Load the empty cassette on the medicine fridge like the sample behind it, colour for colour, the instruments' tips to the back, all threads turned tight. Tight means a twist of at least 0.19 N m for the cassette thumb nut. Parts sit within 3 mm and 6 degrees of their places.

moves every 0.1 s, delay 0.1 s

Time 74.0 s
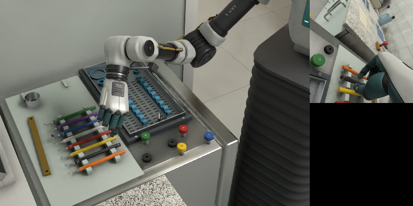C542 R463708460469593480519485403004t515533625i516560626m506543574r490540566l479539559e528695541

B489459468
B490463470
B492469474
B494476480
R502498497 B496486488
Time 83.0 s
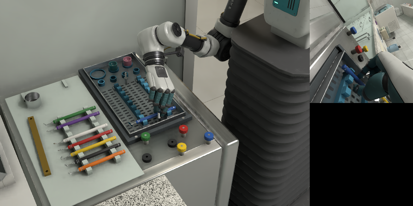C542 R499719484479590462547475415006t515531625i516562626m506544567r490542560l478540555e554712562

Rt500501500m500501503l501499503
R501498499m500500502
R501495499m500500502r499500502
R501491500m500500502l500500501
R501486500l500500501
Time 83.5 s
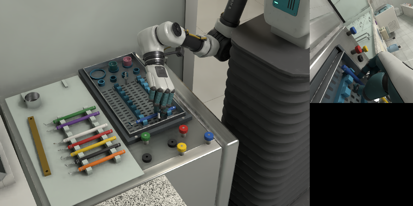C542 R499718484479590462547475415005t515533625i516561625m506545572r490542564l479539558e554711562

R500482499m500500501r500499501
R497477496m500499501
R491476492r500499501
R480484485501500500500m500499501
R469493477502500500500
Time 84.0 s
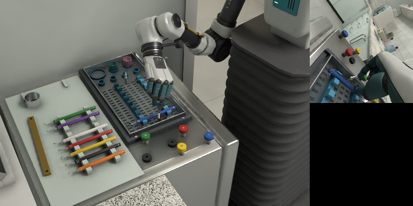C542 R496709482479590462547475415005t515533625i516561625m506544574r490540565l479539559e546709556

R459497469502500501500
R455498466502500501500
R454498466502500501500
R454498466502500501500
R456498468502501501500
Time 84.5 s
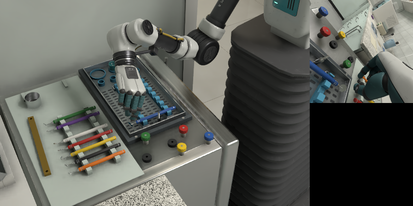C542 R473708465480592466548479415005t515533625i516561625m506543574r490540565l479539559e530695537

R458498469502501502500
R463498472502500502500
R469500476
R480504485
R492510494
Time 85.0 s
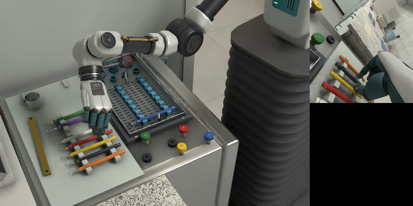C542 R454709450479593469548482414005t515533625i516561625m506543574r490540566l479539559e517675524

R499508499
R501502500
R502499500
hold
hold
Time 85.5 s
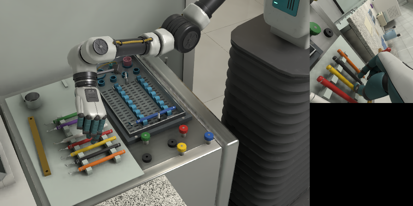C542 R452712450478592469548482414005t515533625i516561625m506543574r490540565l479539559e517675524

R503505501501500500500
R504513502
R504518502
R503516501
R502509500
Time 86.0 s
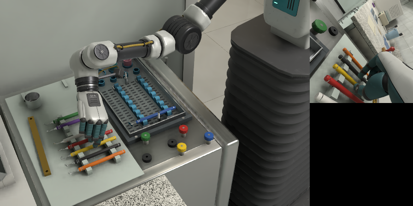C542 R453718450478593470548483414005t515533625i516561625m506543574r490540565l479539559e518677525

hold
R501498500
Rt500504500i500497500
Rt500505500i500496500
Rt500506500i500496500
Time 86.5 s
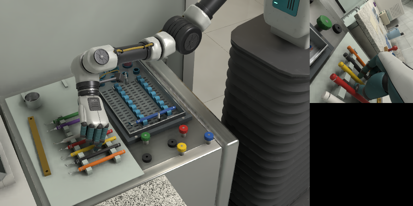C542 R453720450478593470548483414001t515535625i516559625m506543574r490540565l479539559e517677525

Rt500502499i500498500
Rt500506498i500496498m500500499
Rt500507498i501494498m500500497r500500497l500501498
Ri501494498l501500497
Rm500500497r500500497l501500497
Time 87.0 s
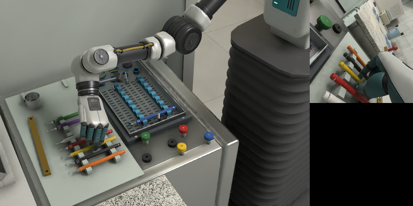C542 R453720450478593470548483414000t515536625i516558625m507544572r490540563l479539557e517677525

Rm500500497r500500497l501501498
Rt501507498m500500497l500501498
hold
Rm500500497r500501498l500501498
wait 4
R503489500
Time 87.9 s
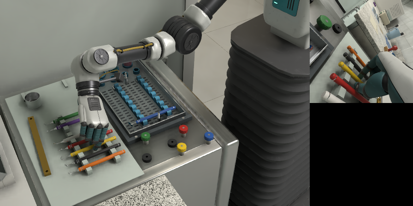C542 R453720450478593470548483414000t515536625i516558625m507544566r490541559l478541553e518677525

R503480500
R504473502
R508473506
R518480516
R528490526499500499500
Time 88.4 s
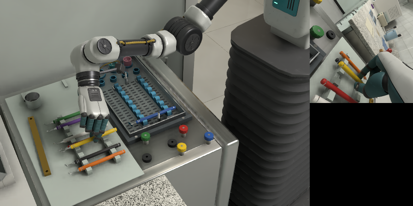C542 R455709452478593469548483414000t515536625i516558625m507544566r490541559l478541553e520681527

R537496534498500499500
R543498538498500499500
R546499540498499498500
R546499541498499498500
R546500541498499498500
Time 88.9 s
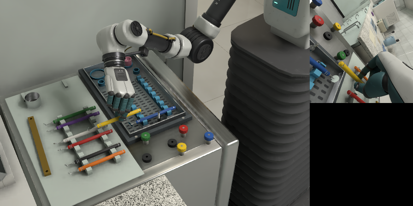C542 R476707471479592466548479415000t515536625i516558625m507544566r490541559l478541553e533701547

R544501539
R537507532499499498500
R527514522
R514518511499500499500
R506517503
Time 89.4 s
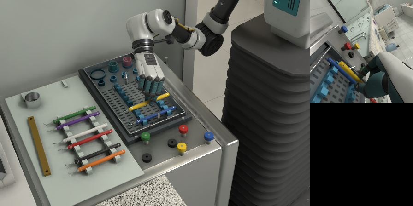C542 R493712488481591464548476415000t515536625i516558625m507544566r490541559l478541553e544708568

R501510500
R501503499
hold
hold
Rt500507498
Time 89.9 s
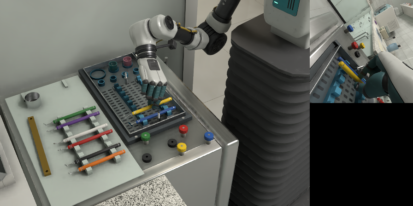C542 R494716488481591463547476415000t515536625i516558625m507544566r490541559l478541553e545709569

hold
hold
R500499499
hold
hold
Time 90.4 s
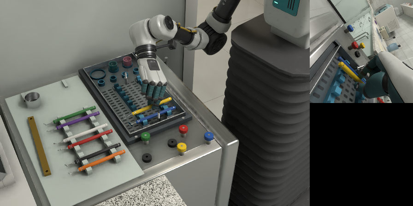C542 R494716488481591463547476415000t515536625i516558625m507544566r490541559l478541553e545709569

hold
R501499500
R501500501500501500500
R501503501
R501505500
R501506499
R501505499
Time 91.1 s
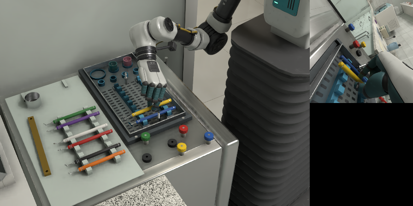C542 R494718488481591463547476415000t515536625i516558625m507544566r490541559l478541553e546709569

hold
R501500500
hold
hold
Rt500505498i501496499
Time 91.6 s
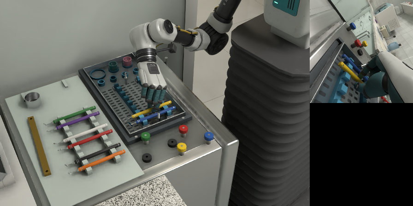C542 R494719488481591463547476415000t515536625i516558625m507544566r490541559l478541553e547709570

Rt500502500i500499500
Rt500499500i500501500
Rt500497500i499503500
hold
hold
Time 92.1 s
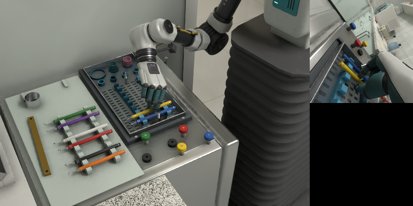C542 R494719488481591463547476415004t515534625i515561625m507544566r490541559l478541553e547709570

Rt500498500i500499500m500500502r500500502l500500502
R501498500t500499500i500499500m500500505
R501497500
R501495500m499500505r500500502l500500502
R501492499t500501500m499500502
R501486499m500500502r500500502
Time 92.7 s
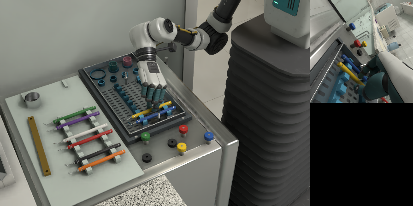C542 R494718488481591464547476415004t515532625i515560626m506543573r490541562l478541556e546709570

R500480499m500500502r500500502l500500502
R496477499500500501500r500500502
R488476499500500502500r500500502
R474484497500501503500l501499501
R460493496499501503500r500499501
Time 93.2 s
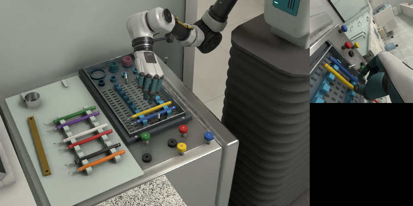C542 R488708488479591464547477415004t515533625i515560626m506543574r490541565l478540559e538706568

R449498495499501504500r500499501
R444499495500501506500l500499501
R442499494500501506500
R443498495499501506500
R444498495499501506500
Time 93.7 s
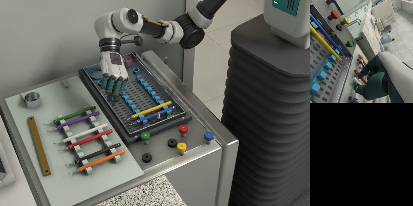C542 R458708485471588463548479414004t515533625i515560626m506543574r490540566l478539560e521695561

R446498496500501506500
R452499496500501505500
R463501497500501505500
R479506498
R492510499500501502500
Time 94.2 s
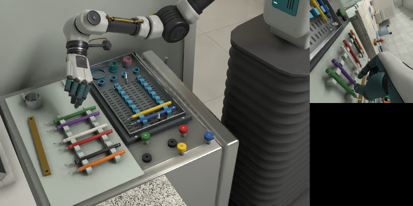C542 R435709483464586463548482414004t515533625i515560626m506543574r490540566l478539560e510683551

R500507499
R502502500
hold
hold
R502506500
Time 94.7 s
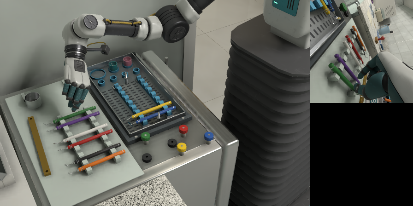C542 R434712483463585463548483414004t515533625i515560626m506543574r490540566l478539560e510683551

R503515500
R504518500
R503515500
R502508500
hold
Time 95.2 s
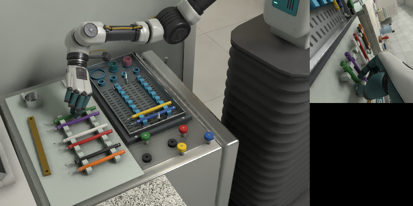C542 R435720483463585463547483414004t515533625i515560626m506543574r490540566l478539560e512685551

hold
Rt500506500i501495500
hold
Rt500502500i501494500
Rt500505498i500496499
Rt501509497i501493497m500500497r500500498l501501498
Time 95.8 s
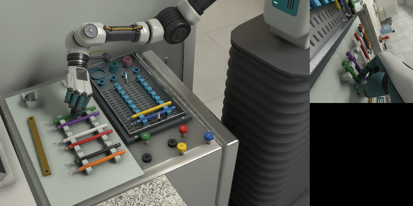C542 R435720483463585463547483414001t515535625i516557626m506543574r490540566l478539560e512685551

Rr500500497
Rm500500497r500500497l501500497
Rt501508498m500500497r500500497l500500498
Rm500500497r500500497l500500498
hold
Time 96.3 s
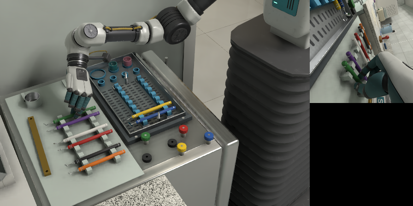C542 R435720483463585463547483414000t515535625i516557625m506544569r490540561l479540556e512685551

Rm500500497r500501498l500501498
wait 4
R502497500
hold
hold
hold
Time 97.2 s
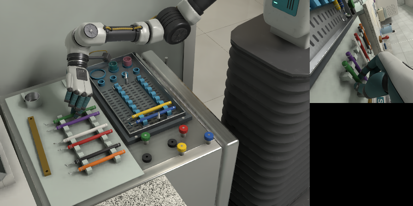C542 R435719483463585463547483414000t515535625i516557625m506544567r490541560l478541554e512685551

R502490500
R502480500
R505473501
R511472502499500500500
R525480505
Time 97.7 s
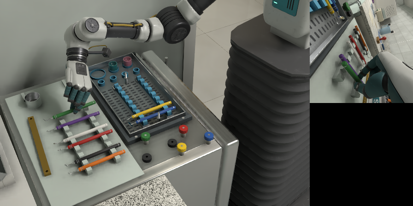C542 R436712483463585463547483414000t515536625i516557625m506544567r490541560l478541554e512685553

R538488507498500499500
R552495510498499498500
R559498511498499498500
R562499511497499499500
R563499511497499499500
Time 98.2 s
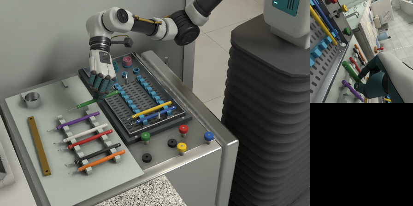C542 R460708488465585460548479415000t515536625i516557625m506544567r490541560l478541554e526699570

R562499511497499498500
R558501510
R547507508498499498500
R535514505
R518518502
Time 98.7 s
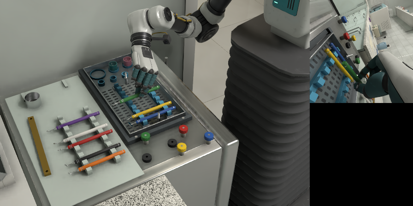C542 R488710494467583456548474416000t515536625i516557625m506544567r490541560l478541554e544706585

R506517500
R500509499
R500502499
hold
hold
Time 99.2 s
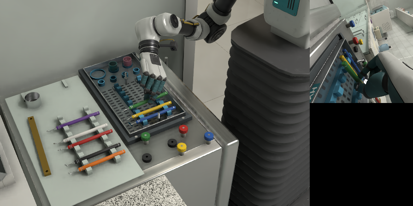C542 R491715494468584455548474416000t515536625i516557625m506544567r490541560l478541554e547707585

hold
hold
R500499499
hold
R500499499
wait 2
R501499499500501500500
R501500499500502500500
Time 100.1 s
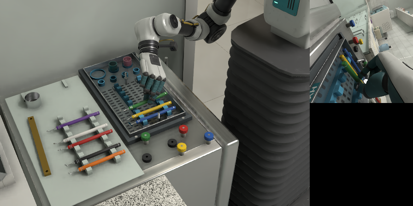C542 R491716494468584456548474416000t515536625i516557625m506544567r490541560l478541554e547707585

R501503499
R501505500
R502506500
R502505500
R501503499
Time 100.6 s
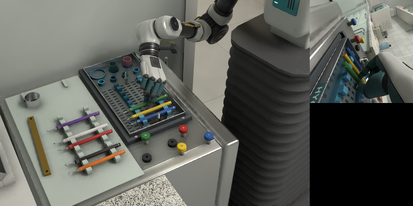C542 R491719494467584456547474415000t515536625i516557625m506544567r490541560l478541554e549708584

hold
hold
hold
Rt500504499i500497499
Rt500501500i500499500
Rt500498500i500502500
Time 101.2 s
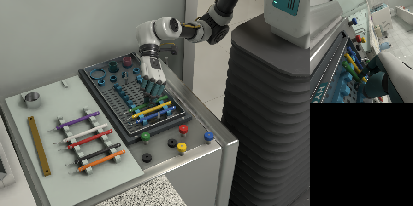C542 R491719494467584456547474415001t515535625i516558626m506544567r490541560l478541554e549708584

Rt500497500i500503500
hold
Rt500498500
Rm500499503r500500502l500499502
Rt500500499m500498504r500498503l501498503
Rr500498503
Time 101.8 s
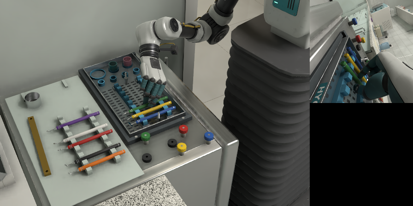C542 R491719494467584456547474415005t515532625i516561626m506543569r490541561l478540555e549708584

R501498500m500500502r500500502l501499502
R501497500t500501500m500500502r500500502l500500502
R501494500
R501488499m500501502r500500502
R501482499l500500501
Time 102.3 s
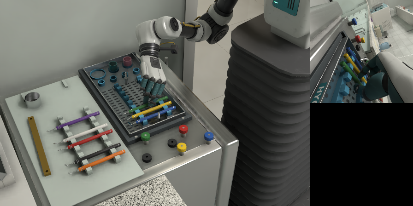C542 R491718494467584456547474415003t515533624i516561626m506542572r490539565l479539559e548707585

R499478495r500501501
R495476489m500501501
R488480478501500499500
R480489464503500498500
R474497452504499497500
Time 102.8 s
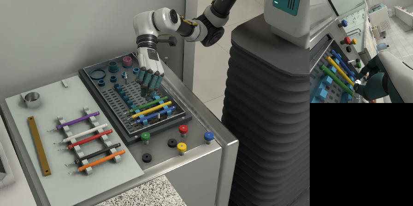C542 R487708488468584457546474415004t515533624i516561626m506544574r490540566l479539559e542708569

R471498445505499497500
R470498444505499497500
R470497444505499498500
R472497448504499498500
R474497452504500498500
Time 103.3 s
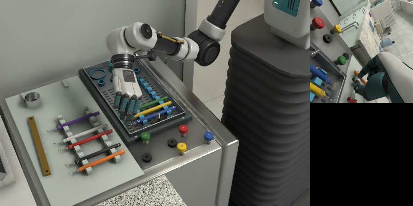C542 R472708459474590464547479414004t515533624i516561626m506544574r490540566l479539559e532694532

R475498455504500499500
R478498460503500499500
R481499467502500499500
R487505479
R494510490
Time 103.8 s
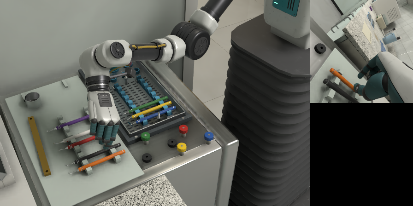C542 R460708438478593469548482414004t515533624i516561626m506544574r490540566l479539559e521673516

R499510498
R501503500500500501500
hold
hold
hold
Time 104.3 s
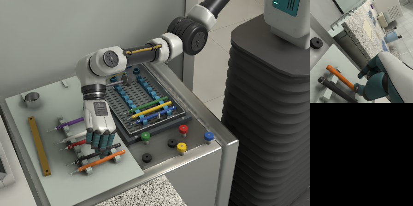C542 R460711436478592469548483414004t515533624i516561626m506544574r490540566l479539559e521672516

R501498501
R501501501
R503509502
R504516502
R503517502
R502513501
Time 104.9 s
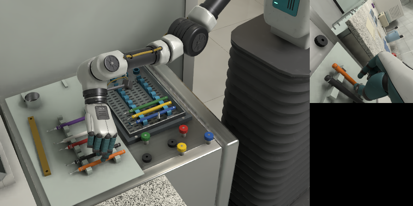C542 R460717437478592469548483414004t515533624i516561626m506544574r490540566l479539559e521674516

R502506500
R502501500
hold
Rt500505500i500494500
hold
Rt500505500i501493500
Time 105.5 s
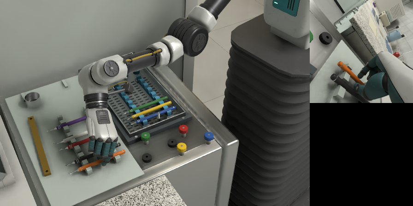C542 R460719437478592469548483414001t515535625i516559626m506544574r490540566l479539559e521674517

Rt501503499i501495498
Rt501506498i501493497m500500497r500500497l501501498
hold
Rm500500497r500500497l501500497
Rm500500497r500500497l500500498
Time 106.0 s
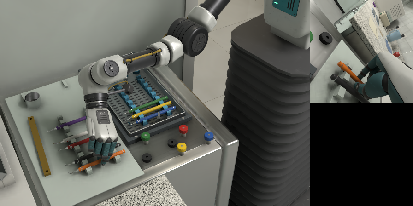C542 R460719437478592469548483414000t515535625i516557626m506544571r491540563l479539558e521674517

hold
Rm500500497r499501498l500501498
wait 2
Rm500500498r500501498l500501499
R502498501
R503498501
hold
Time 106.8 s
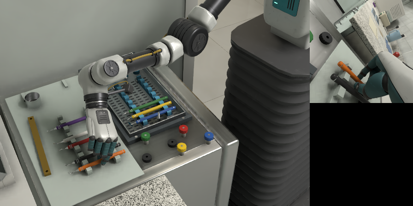C542 R460719437478592469548483414000t515536625i516558626m507544566r490542559l478541554e522674517

hold
hold
R501489500
R501480501
R503473503500500500500
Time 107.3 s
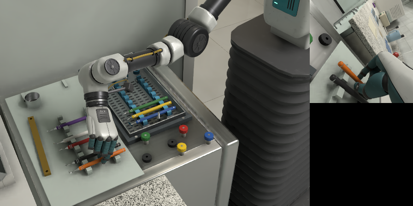C542 R460716437478592469548483414000t515536625i516557626m507544566r490542559l478541554e522674517

R506473508
R510480519499500499500
R516489533
R521496545499500499500
R523497551499500499500
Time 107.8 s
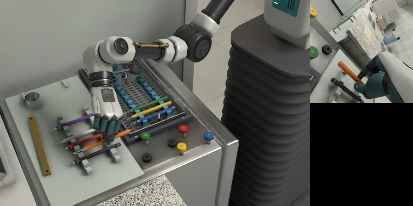C542 R466707450478592468547481414000t515536625i516557626m507544566r490542559l478541554e527687526

R525499554499500499500
R526500555498500499500
R526500556
R525499556499499499500
R525499555498499498500
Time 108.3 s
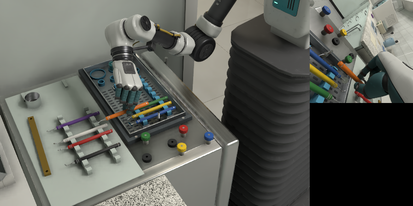C542 R478707479479591465547478414000t515536625i516557626m507544566r490542559l478541554e533703555

R525501554
R521507544
R515514530499499499500
R508517515
R503516504
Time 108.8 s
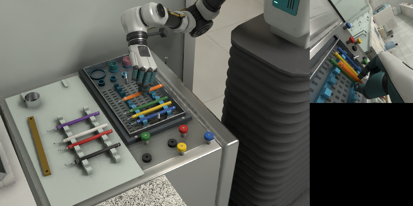C542 R487713499481591463547476415000t515536625i516557626m507544566r490542559l478541554e535701588

R501510499
hold
hold
hold
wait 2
R500499499
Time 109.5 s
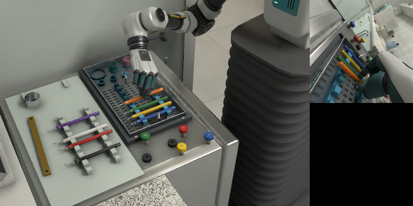C542 R487715499481591463547475415000t515536625i516557626m507544566r490542559l478541554e536701588

hold
hold
hold
R502499499500501500500
R502500499
R502503499500501501500
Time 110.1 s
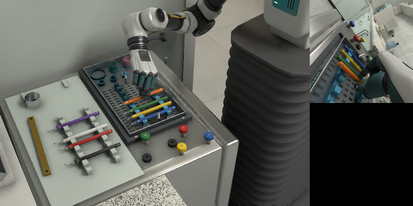C542 R487716499481591463547475415000t515536625i516557626m507544566r490542559l478541554e537702588

R501505499
R501506499t499506498
R501505499
R501503499
hold
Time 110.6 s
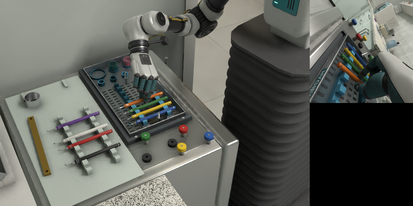C542 R487719499480591463546476415000t514535624i516557626m507544566r490542559l478541554e539703587

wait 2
Rt500503499i500497499
R501498500t500499500i500499500
Rt500498500i500502500
Rt500497500i500503500
hold
